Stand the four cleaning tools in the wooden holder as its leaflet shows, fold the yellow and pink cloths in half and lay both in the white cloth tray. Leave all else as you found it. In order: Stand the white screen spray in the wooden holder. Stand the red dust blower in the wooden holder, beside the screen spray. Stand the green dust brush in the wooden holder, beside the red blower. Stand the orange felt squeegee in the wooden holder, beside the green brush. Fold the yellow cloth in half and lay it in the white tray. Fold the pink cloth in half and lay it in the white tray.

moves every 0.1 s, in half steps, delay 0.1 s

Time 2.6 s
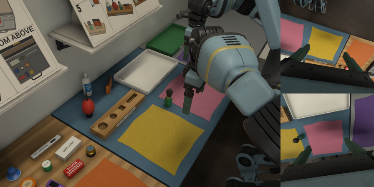C542 R556647490499600500551500586110e618606534 L542635398501600500449500414110e560579324

hold
B500502500
B502507498
B504514497
B505520496
B506525494
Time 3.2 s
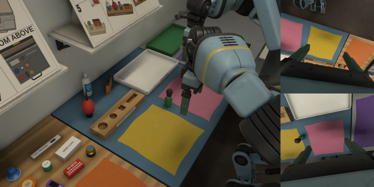C542 R554647488499600500551500586110e617606532 L539635396500600500449500414110e557579322

B508530493
B509533493
B509533493
B508533493
B508531493
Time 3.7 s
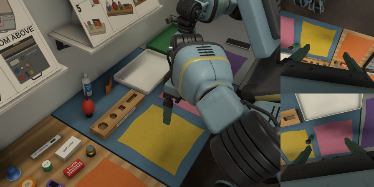C542 R544647479499600500553500585110e608606521 L527635388501600500447500416110e543579313

B507528493
B506523494
B504517496
B503511498
B501505499
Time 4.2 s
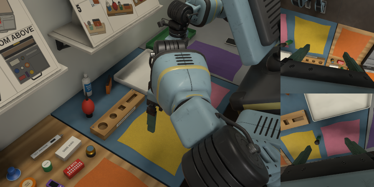C542 R535647471499600501555500583110e600606512 L516635380501600500445500417110e530579305

hold
hold
hold
hold
hold
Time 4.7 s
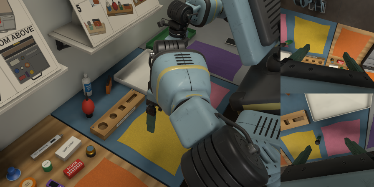C542 R535647471499600500555500583110e599606511 L516635380501600500444500417110e529579304

hold
L494500498502502502500
L484500495504504504500
L472502491508506506500e505510480
L459502488511508511500e509514472
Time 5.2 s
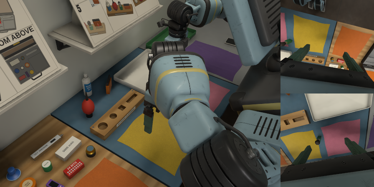C542 R535647470499600500555500583110e599606511 L514635379499600501443500418110e529580303

L449504483513512515500e508524466
L439506477513516517500e508532460
L431508472515520521500e508540456
L425510470515522525500e508548452
L422514468513524527500e506556454
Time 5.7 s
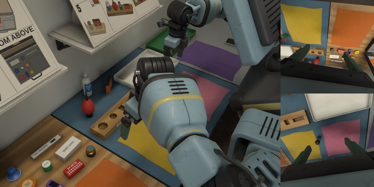C542 R535647470499600500555500583110e599606511 L499636374486598515433502426110e531588293

L418520468510528531500e504564456
L417526470508532534500e502572458
L421530476506536538500e500578464
L423536484502540540500e495584472
L426540496498542542500e491588480
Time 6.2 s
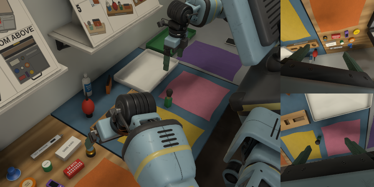C542 R535647470499600500555500583110e599606511 L477643366465588532416485448110e532606281

L433544511496544546500e484592493
L441544527492546548500e480592501
L450540544487548549500e473588513
L459538560485548551500e473584523
L470530579483550553500e468578534
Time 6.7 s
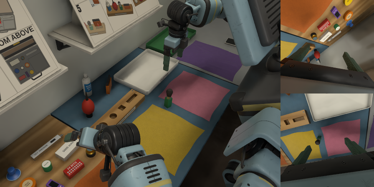C542 R535647470499600500555500583110e599606511 L460655371448572547416446489110e527631280

L479524589481550555500e466568542
L491514598483548557500e468558546
L503506604483546555500e467550550
L511498605483544555500e467540554
L519494603483540553500e469532555
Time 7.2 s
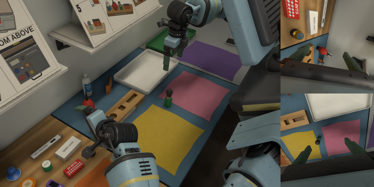C542 R535647470499600501555500583110e599606511 L456660399442549565466413535110e518649293

L525490595485536549500e473526553
L528486586488532545500e475518551
L528486576490526542500e480514543
L527486563492522536500e484512535
L524488549493518528500e487506527
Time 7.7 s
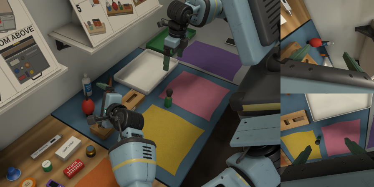C542 R535647470499600501555500583110e599606511 L462657422445534576515414549110e511656307

L518492533495512520500e491502520
L511494519497508510500
L504498506
L500502502500500500500
hold
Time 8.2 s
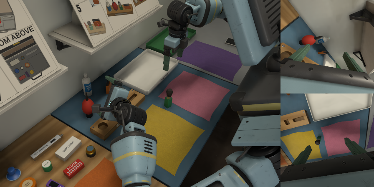C542 R535647470499600501555500583110e599606511 L466655430449529581533420550110e508657311

L500500500
L500500502500500502490
L497508520494500508500
L496518546483502515481
L488528572469504526500
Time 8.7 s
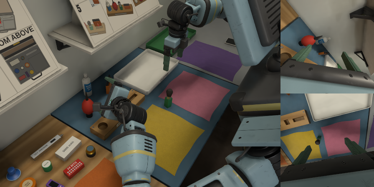C542 R535647470499600501555500583110e599606511 L466656433447530580537423553093e508658314

L480536587456506536489
L465542590450508542500
L454546584448510541491
L446550573448510535500
L443548563452512532496
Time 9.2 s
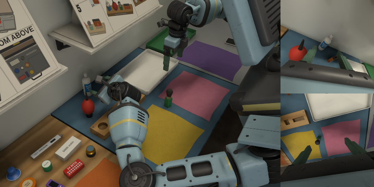C542 R535647470499600501555500583110e599606511 L457667456441542568561469573066e501656340

L451540550461510524500
L462528534471508517500
L479516517486504507500
hold
L500500500500500500500
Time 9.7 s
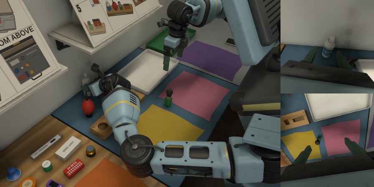C542 R535647470499600501555500583110e599606511 L447675466438550560569500572062e500651358

hold
L498500502
L493510512
L487518523500500500496
L479526529
L474526531
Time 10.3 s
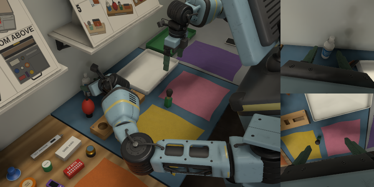C542 R535647470499600501555500583110e599606511 L445677469438550560569500572058e501651361

L477522527
L481516521
L487510511
L496504502500500500497
L500500500
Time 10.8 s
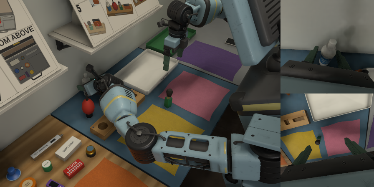C542 R535647470499600500555500583110e599606511 L440683475438550560569500572058e504652371

L500500500500500500476
hold
hold
hold
L502498500
L504482496500500500494
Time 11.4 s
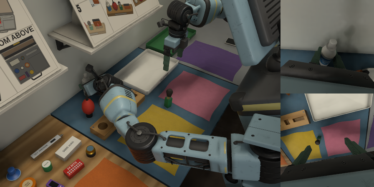C542 R535647470499600500555500583110e599606511 L439683475438550560569500572035e504652371

L510466491500498500500
L527466473500496500500
L544478456500494500500
L557486439500494500500
L568486427500492500500
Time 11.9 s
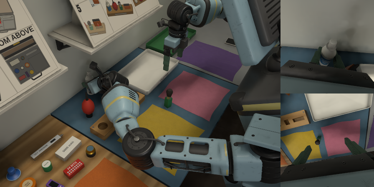C542 R535647471499600500555500583110e599606511 L446676470436550559567500574035e501651363

L564484417500492500500
L557486411498494500500
L541484402498494500500
L527482397500494500500
L513478397500494498500
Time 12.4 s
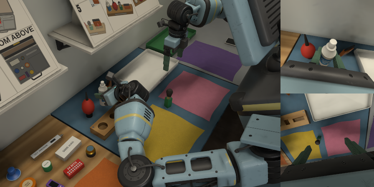C542 R535647470499600500555500583110e599606511 L461672449433550555563500578035e500652340

L503478400500492498500
L496490418500490500500
L493506440500492500500
L494522464498494500500
L495530482
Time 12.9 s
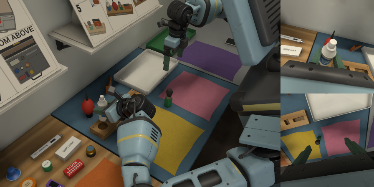C542 R535647470499600500555500583110e599606511 L463669423429550549557500582035e503649318

L498524494
hold
hold
hold
L500502500
L498506498
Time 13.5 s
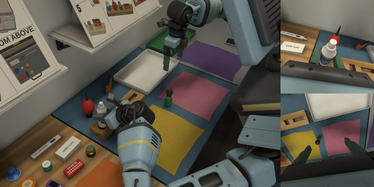C542 R535647470499600500555500583110e599606511 L462673420428550548556500583035e504650317

L498508498
L498508500
L500508500
L500510500
L500510500
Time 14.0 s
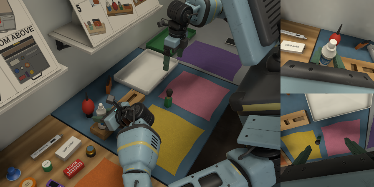C542 R535647470499600500555500583110e599606511 L462675420428550548556500583035e504651316

L500512500
L500512500
L500510500
L500510500
L500512500
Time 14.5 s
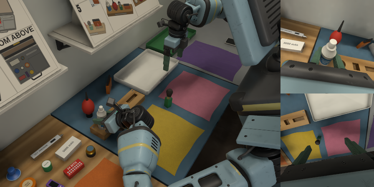C542 R535647470499600500555500583110e599606511 L462678420428550548556500583035e505652316

L500512500
L500508498
L500500500500500500500
hold
hold
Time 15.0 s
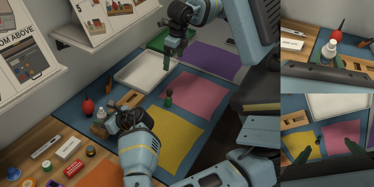C542 R535647470499600500555500583110e599606511 L462680420428550548556500583035e505653316

hold
hold
hold
L500500500500500500510
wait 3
L502498498
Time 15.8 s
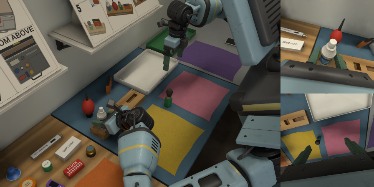C542 R535647470499600500555500583110e599606511 L462680420428550548556500583045e505653316

L517488489
L533476478
L543468472498498498500
L541464472498496498503
L521460485498490496500
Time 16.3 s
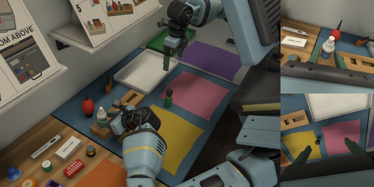C542 R535647470499600500555500583110e599606511 L467676417428550548556500583045e506651313

L492458502496482492507
L469448522495474488500
L456440538493468486507
L463446552495474488500
L479462561496482492506
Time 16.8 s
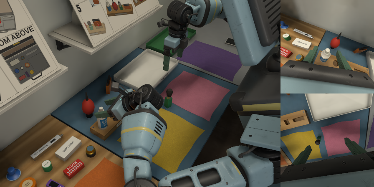C542 R535647470499600501555500583110e599606511 L465662418425558531538500592062e500646326

L487490559496482492500
L489516554497476488505
L486538543497468484500
L482548535499460482503
L483548527499460482500
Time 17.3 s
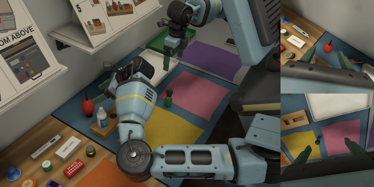C542 R535647470499600501555500583110e599606511 L460661433427568512516500599073e498645352

L485544519499464482500
L487538513501468484500
L491532512503474488500
L496518508502486494500
L498506502500496498503
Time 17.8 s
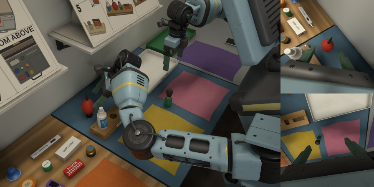C542 R535647470499600501555500583110e599606511 L456673439439578489483500599076e502646370

hold
hold
hold
hold
L486512497
L474524495500500500496
